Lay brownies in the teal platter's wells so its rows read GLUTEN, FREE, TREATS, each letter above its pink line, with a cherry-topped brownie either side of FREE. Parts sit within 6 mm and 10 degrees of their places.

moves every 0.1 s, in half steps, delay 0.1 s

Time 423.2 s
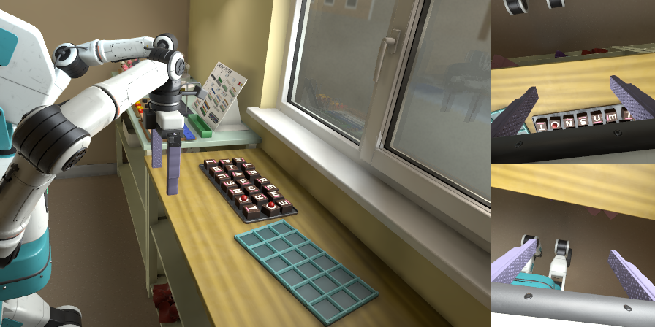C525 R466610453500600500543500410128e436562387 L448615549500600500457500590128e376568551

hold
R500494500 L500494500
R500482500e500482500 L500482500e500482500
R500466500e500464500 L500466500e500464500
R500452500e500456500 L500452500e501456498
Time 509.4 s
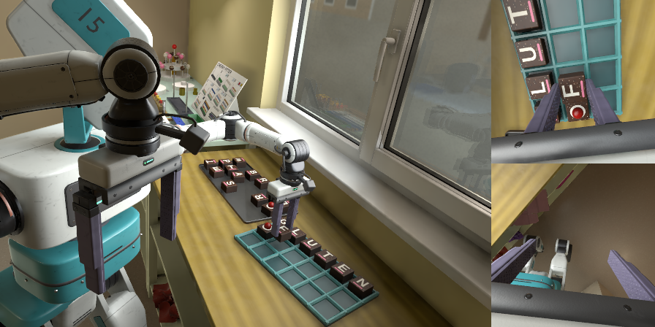C525 R473594360500600500450500413128e401545347 L548669494500600500419500442044e501609553

L500530500
L502534500
L500528500
L500516500500500498507
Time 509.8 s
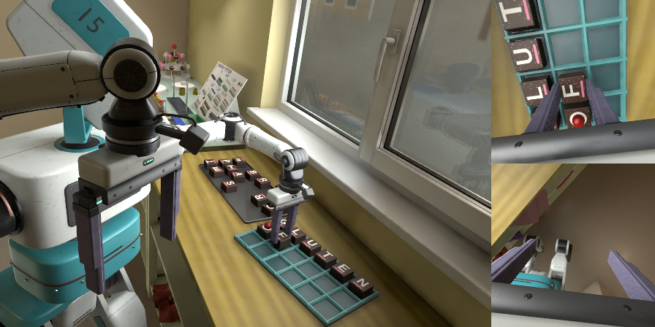C525 R473594360500600500450500413128e401545347 L548676494500600500419500442044e501610553

L500506500
L500502500500500500500
L500500500
hold
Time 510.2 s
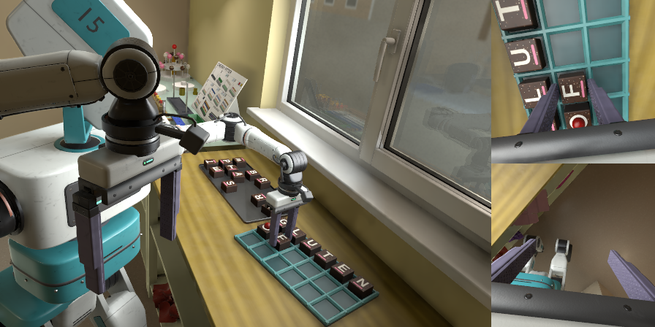C525 R473593360500600500450500413128e401545347 L548677494500600500419500442051e501610553

hold
L500490500
L500478500
L500464502
L498454508500500500505
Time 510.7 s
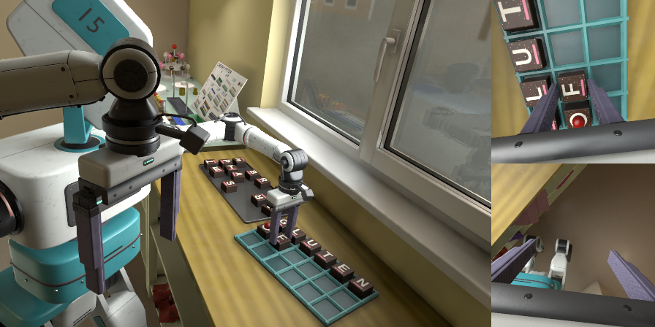C525 R473594360500600500450500413128e401545347 L548675494500600500419500442051e501610553

L499456526
L496464548500502502500
L493474574
L489484594500502500500
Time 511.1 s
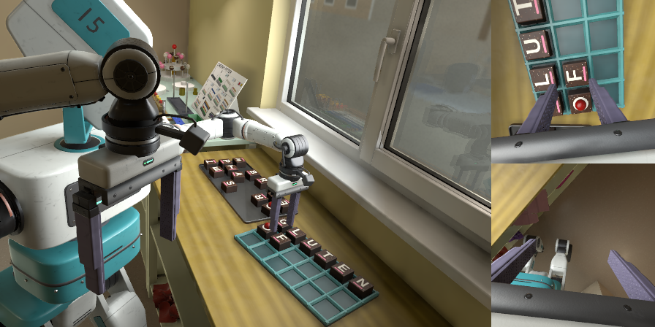C525 R473594360500600500450500413128e401545347 L547666500500600500418500442056e498608556

L489494604
L490498608502502500500e435498538
L490500608502502500500e440502533
L490500608500502500500e441504529
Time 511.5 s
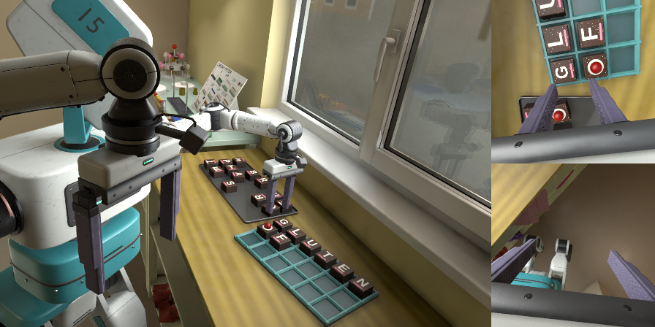C525 R473594360500600500450500413128e401545347 L545664522500600500418500443056e484606565

L490500608500502500500
L488502608502502500500
L488502608502502500500
L490500608502502500500
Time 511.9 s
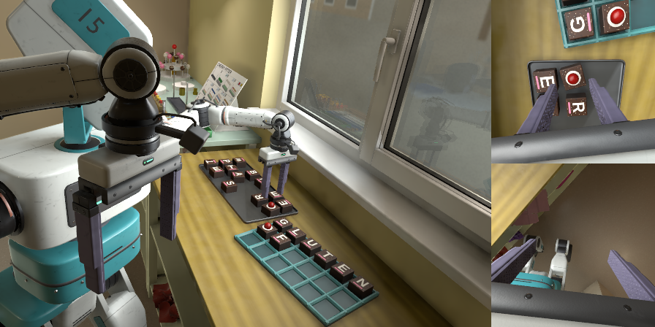C525 R473594360500600500450500413128e401545347 L542664548500600499417500445056e470606570

L490500608502502500500e476504507
L490500608
L491504604500502498500
L491510596
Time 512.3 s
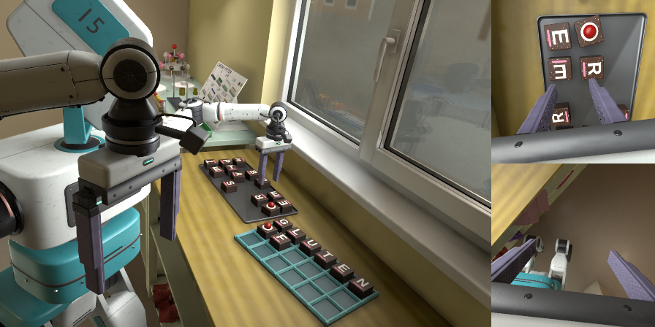C525 R473594360500600500450500413128e401545347 L540664569500600499416499446056e466607571

L492520580502502500500
L493526562
L497532542502502500500
L499534526502502498500
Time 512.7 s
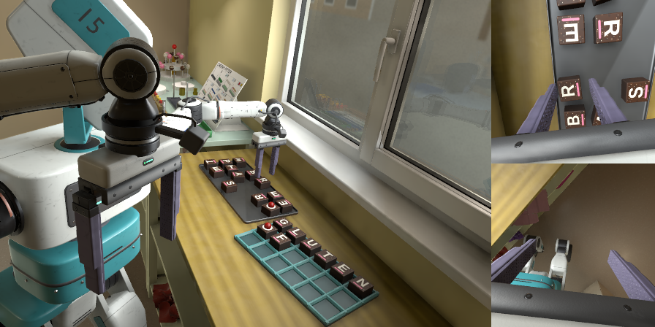C525 R473594360500600500450500413128e401545347 L538668587500600499415499447056e465606571

L500530512
L499524504
L500516500
L500508498
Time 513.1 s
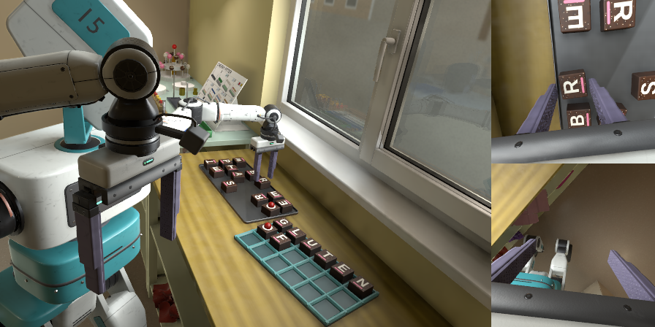C525 R473593360500600500450500413128e401545347 L538674590500600500415500448056e465606571

L500504498
hold
hold
hold
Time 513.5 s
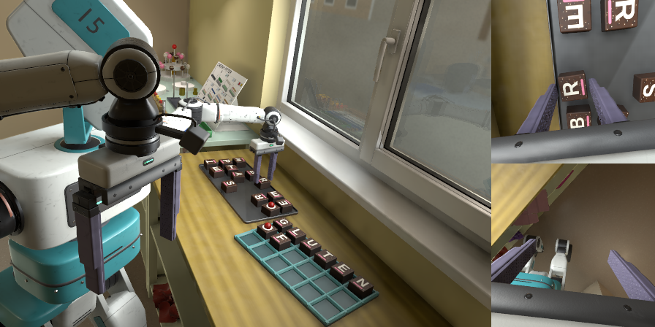C525 R473594360500600500450500413128e401545347 L538676590500600500415500448056e465606571

L500506500500502502500e500510500
L500512500500502502492e502510498
L500512500
L500508500500500500500
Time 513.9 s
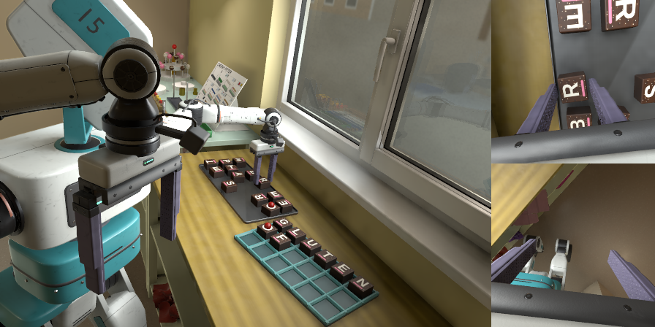C525 R473594360500600500450500413128e401545347 L538677590500600500414500448056e466607571

L500504500
hold
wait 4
L500500500500500500497
hold
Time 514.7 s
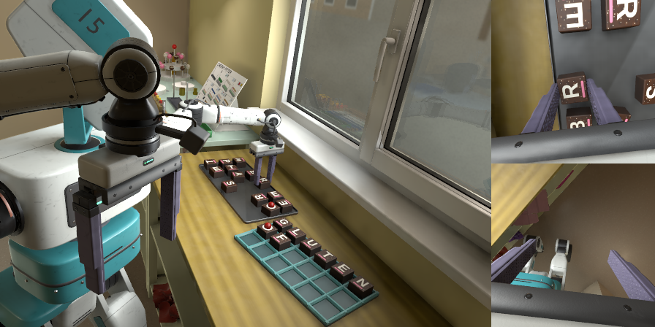C525 R473594360500600500450500413128e401545347 L538678590500600500414500448048e466607571

hold
hold
hold
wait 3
L500490500
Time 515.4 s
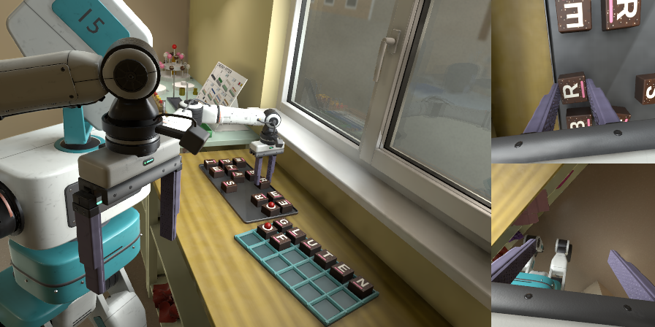C525 R473594360500600500450500413128e401545347 L538678590500600500414500448045e466607571

L500478500
L500460500
L500448498
L502450488
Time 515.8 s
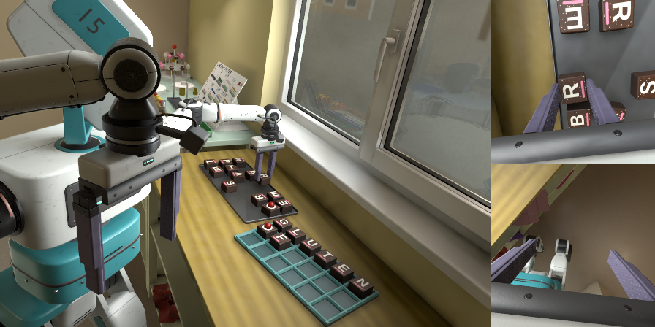C525 R473593360500600500450500413128e401545347 L538672590500600500414500448046e466607571

L505460475
L508472451500498500500
L511484427
L515492407500498500500e506506499
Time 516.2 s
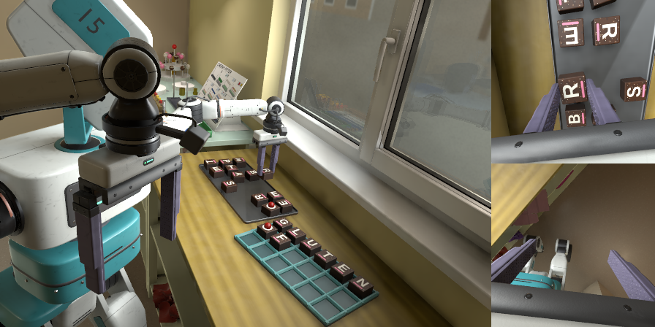C525 R473593360500600500450500413128e401545347 L540664582500600500415500448046e466606571

L519498396500498500500e519508496
L520500392
L518500391498498500500
L518498391
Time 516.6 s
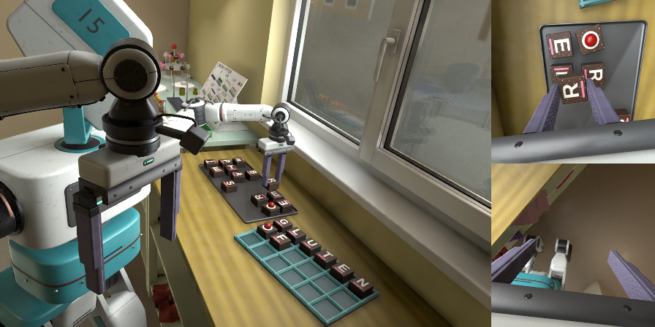C525 R473594360500600500450500413128e401545347 L544663560500600501415501447046e469606571

L520500392498498502500
L520500392500498502500
L518500391500498500500
L518500391498498500500
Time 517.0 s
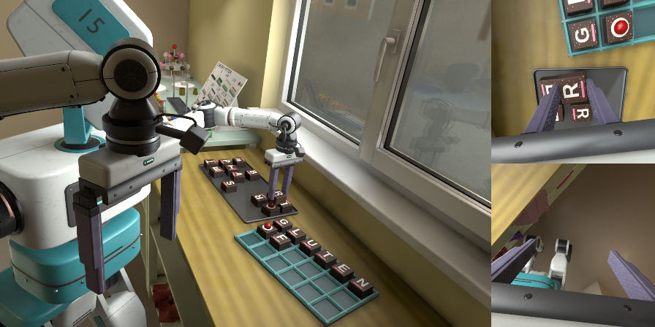C525 R473594360500600500450500413128e401545347 L548663536500600501416500445046e479606567

L518500391498498500500
L520500392498498500500
L520500392498498500500
L518502393500498500500
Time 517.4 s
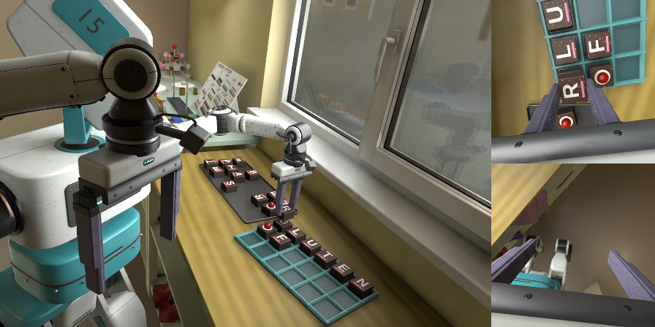C525 R473594360500600500450500413128e401545347 L552663512500600500417500444046e492607560

Re498500500 L517504395500498500500e562500445
L518510404498498500500
L515516415498498500500
L511520435500498500500
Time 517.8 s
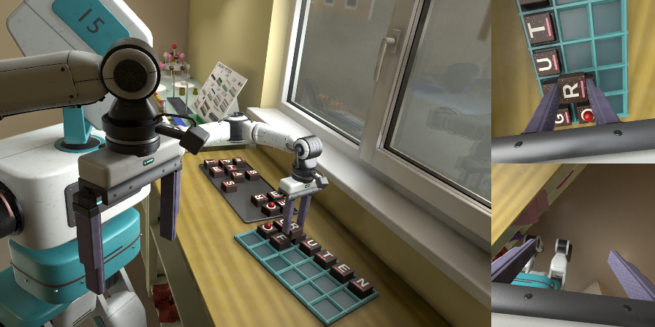C525 R473594360500600500450500413128e401545347 L556665490500600500418500443046e506608548

L510518451
L506512471
L502508488
hold
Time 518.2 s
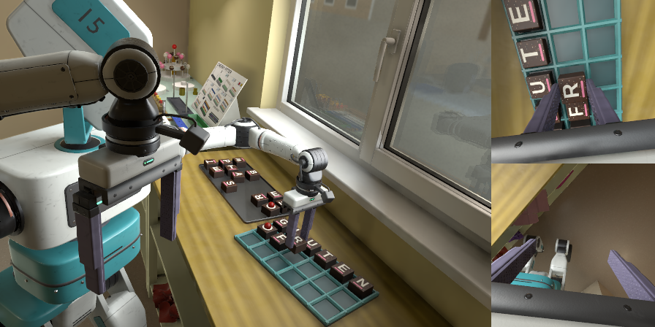C525 R473594360500600500450500413128e401545347 L557669481499600500419500442046e512609541

L500500498
hold
hold
hold
L500510502498498498500
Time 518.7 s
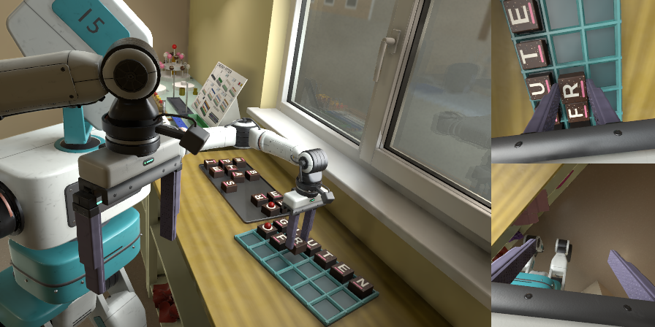C525 R473594360500600500450500413128e401545347 L557669481500600500419500442046e512609540

L498522502
L498532502
L500534500
L500528500
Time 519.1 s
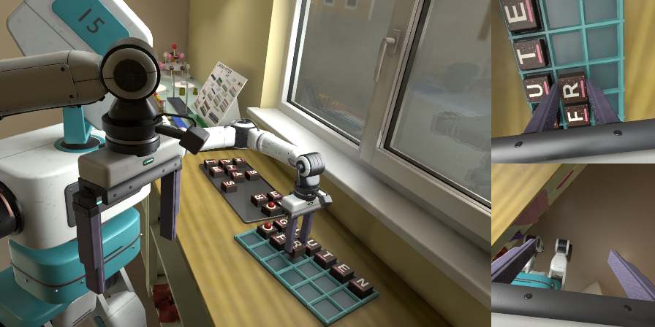C525 R473593360500600500450500413128e401545347 L557673481501600500419500441046e512610541

L500516500500500500505
L500506502
hold
hold
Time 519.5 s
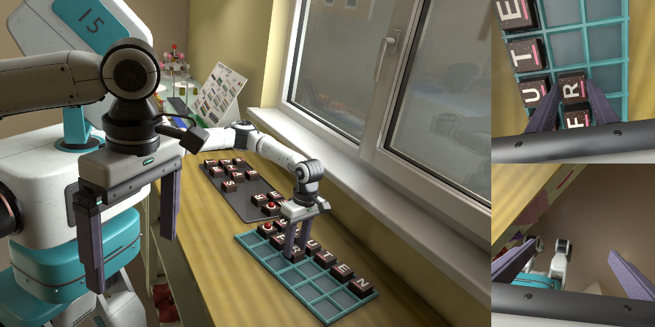C525 R473593360500600500450500413128e401545347 L557677481501600500419500441046e512611541

hold
hold
L500492500
L500480500
L500466502
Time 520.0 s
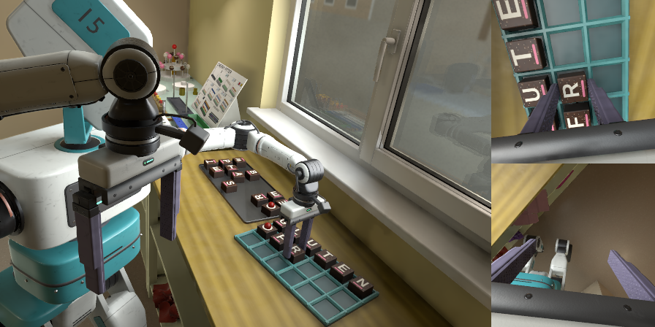C525 R473594360500600500450500413128e401545347 L557677481501600500419500441051e511611541

L498456508500500500505
L497456526500502500500
L497464546500504500500
L493476572
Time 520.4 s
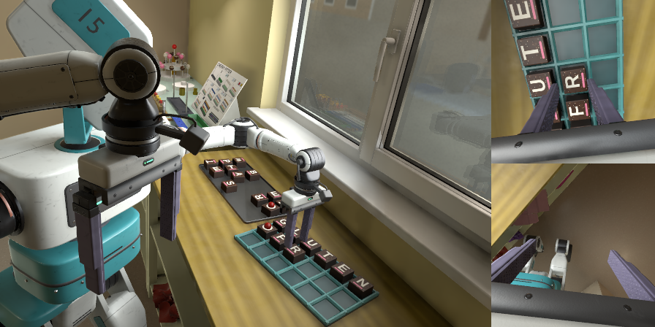C525 R473594360500600500450500413128e401545347 L557668484501600499419500442051e510609543

L491484592500504502500
L489492602500506502500
L489500604
L490502606502504500500
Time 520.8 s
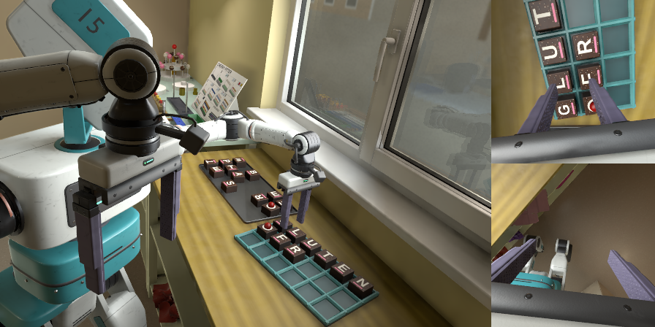C525 R473594360500600500450500413128e401545347 L555664502500600499417500445056e501608554

L490500606502504500500
L490500606502504500500
L489500606502504500500
L489500606502504500500
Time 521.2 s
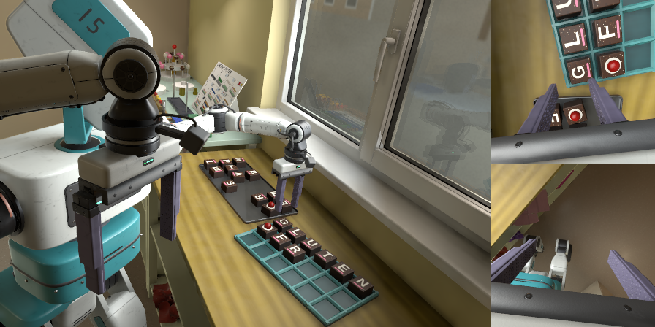C525 R473594360500600500450500413128e401545347 L553664526500600499415500447056e488607563

L491500604500504500500e459502522
L492504600500506500500e464504517
L491510594e471500512
L492518580502504500500e476498509
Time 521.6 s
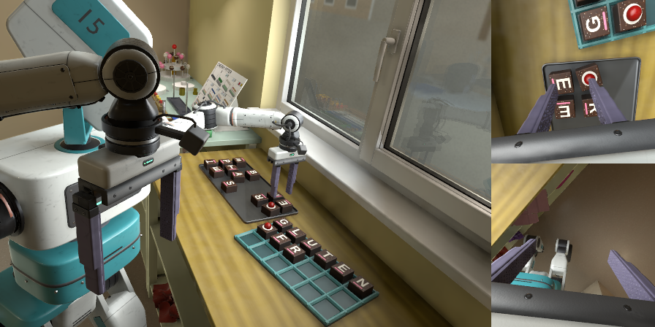C525 R473594360500600500450500413128e401545347 L551665548500600499413499450056e478607567

L493526562502504500500e482500507
L497530542502504498500
L499532526
L498530512502502500500
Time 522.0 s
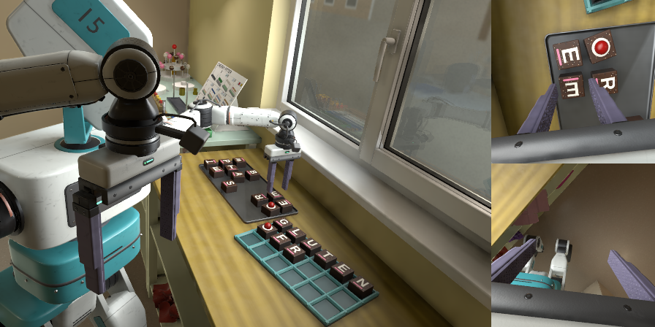C525 R473593360500600500450500413128e401545347 L549670562500600500412500453056e474606569

L500524502
L502516498
L500510498
hold
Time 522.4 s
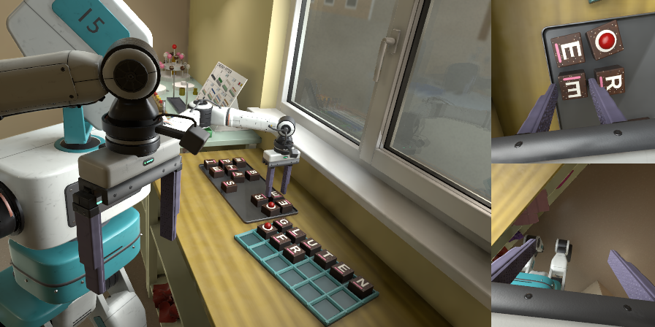C525 R473594360500600500450500413128e401545347 L549675564500600500411500454056e474606569

hold
hold
L500504500
L502510500498500500493
L500512500
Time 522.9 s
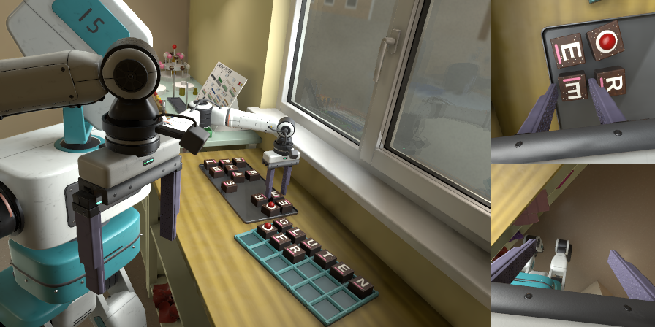C525 R473594360500600500450500413128e401545347 L549676564500600500411500454056e474606569

L500508500
L500504500
hold
hold
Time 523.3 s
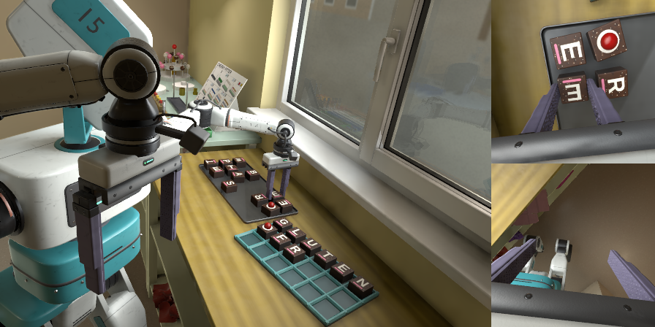C525 R473594360500600500450500413128e401545347 L549678564500600500411500454049e474606569

hold
hold
hold
L500500500500500500497
L500500500500500500496
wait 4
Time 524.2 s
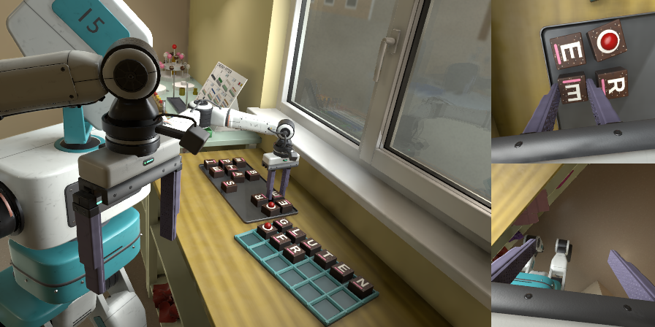C525 R473594360500600500450500413128e401545347 L549678564500600500411500454045e474606569

hold
hold
L500490500
L500478500
L500462500
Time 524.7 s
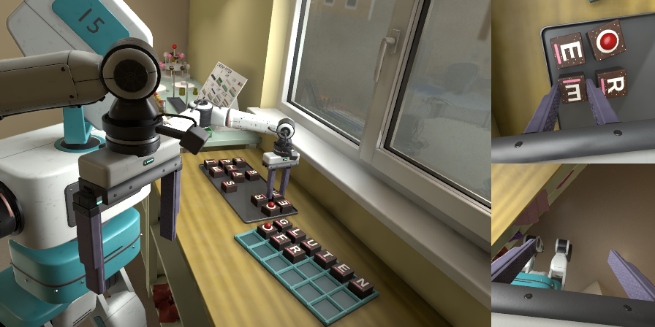C525 R473594360500600500450500413128e401545347 L549677564500600500411500454045e474606569

L500450500
L502450490500506500500
L505460476500512500500
L509474457502522500500
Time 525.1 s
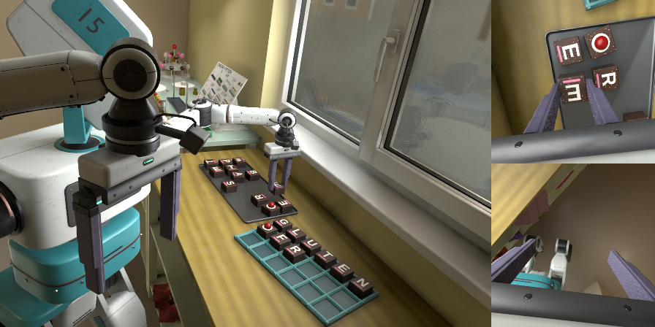C525 R473593360500600500450500413128e401545347 L549667562500600499410500456045e474606569

L511484437502530500500
L515492419500534500500
L517498409500536502500
L517500406500538502500
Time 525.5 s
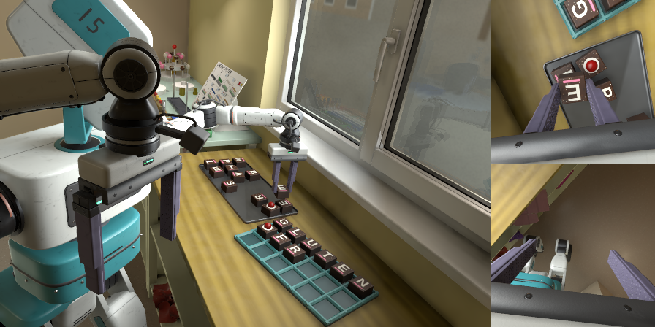C525 R473593360500600500450500413128e401545347 L552664548500600500403500478045e479606567

L518500404500538500500
L518500404498538500500
L517500406498536500500
L517500406500536500500
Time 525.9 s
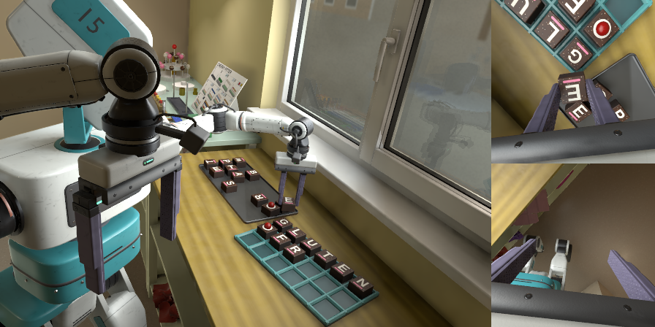C525 R473593360500600500450500413128e401545347 L556664527500600500400500506045e489607562

L517500406500538500500
Re500500500 L515500405500538500500e552500457
L515500405500536500500
L518498404498536500500
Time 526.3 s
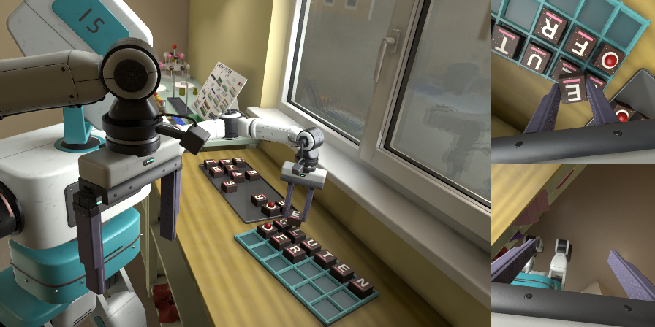C525 R473594360500600500450500413128e401545347 L560664506500600501406500534045e501608554

L517500406498536500500
L517502406500538500500
L517504408500538500500
L517510416498536498500
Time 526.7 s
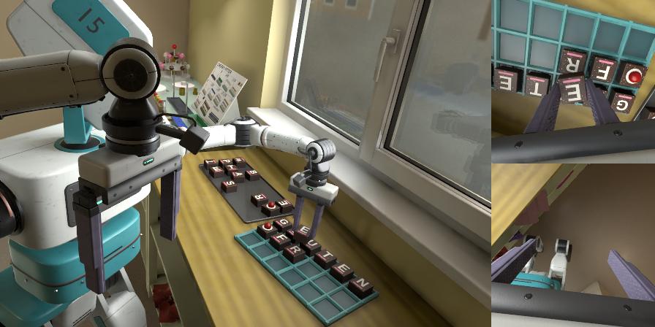C525 R473593360500600500450500413128e401545347 L563664485499600501419499559045e512608541

L515514426498536498500
L510518443500532500500
L506518458500526500500
L505514476498518500500
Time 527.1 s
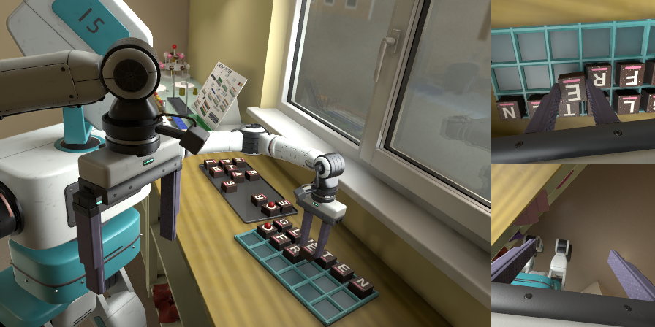C525 R473594360500600500450500413128e401545347 L566667470500600501437499577045e519609529

L502506488498510500500
L501502496
hold
hold
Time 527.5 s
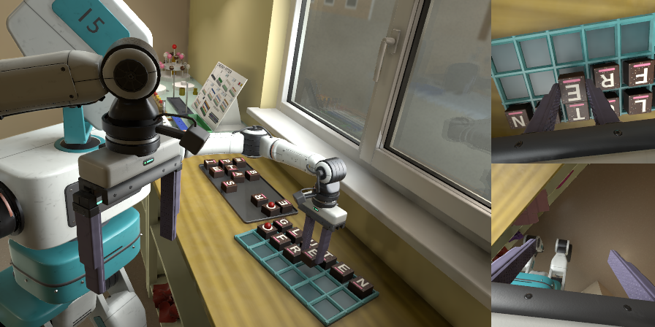C525 R473594360500600500450500413128e401545347 L567669468500600500442500581045e520610526

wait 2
L500510500
L500522500
L500532500
L500534500
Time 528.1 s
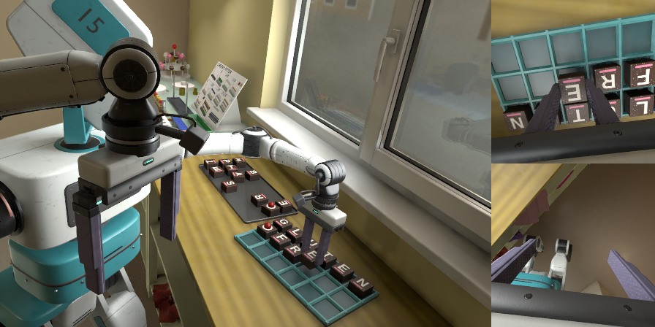C525 R473594360500600500450500413128e401545347 L567671468500600500442500581045e520611527

L500526502
L500516500500500498506
L500506500
hold
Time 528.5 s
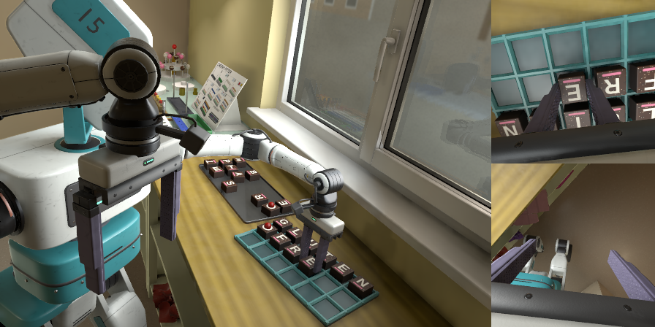C525 R473594360500600500450500413128e401545347 L567677468500600500442500581045e520613527

hold
hold
L500500500
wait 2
L500492500
L500480500
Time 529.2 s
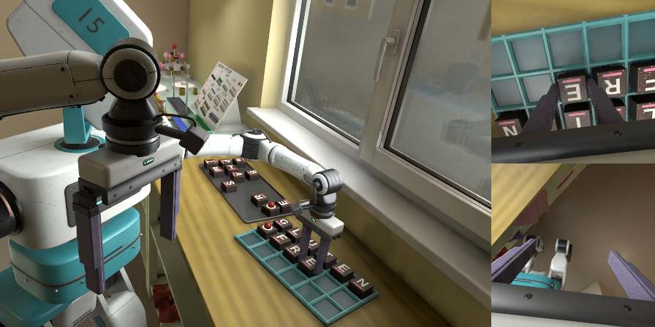C525 R473594360500600500450500413128e401545347 L567677468501600500442500581051e520613527

L500466502
L498456510502500500505
L497456526
L495464546
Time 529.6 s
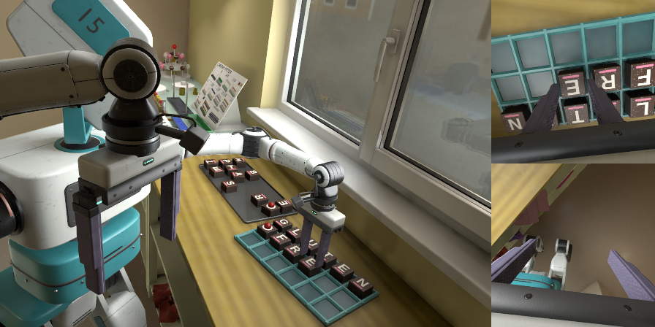C525 R473594360500600500450500413128e401545347 L567670469501600500442500581051e520611527

L491476572500502502500
L487486591
L485494601500502500500
L485498603500504500500
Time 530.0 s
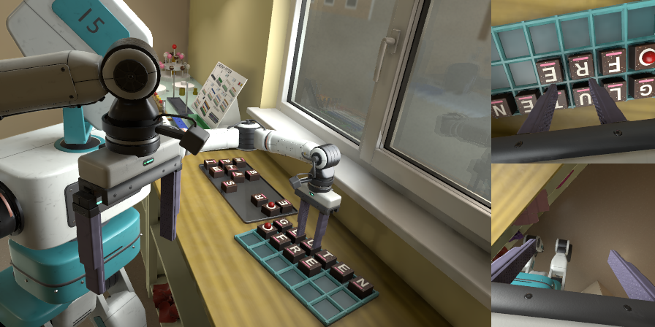C525 R473594360500600500450500413128e401545347 L565665483500600500442500582056e514609538

L487500603
L487500605
L487502605502502502500
L485502605502504502500
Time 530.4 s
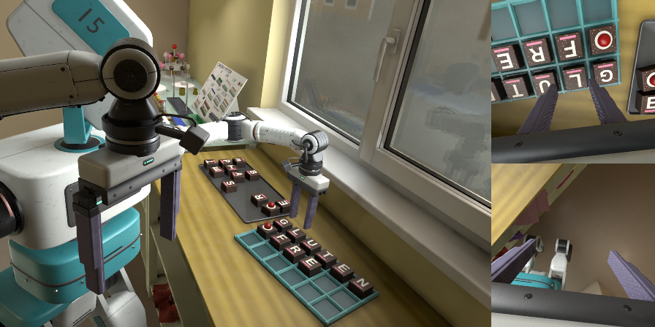C525 R473594360500600500450500413128e401545347 L562664506500600500444500583056e503608552

L487500605
L487500603500502500500
L488504600
L487510593500502500500
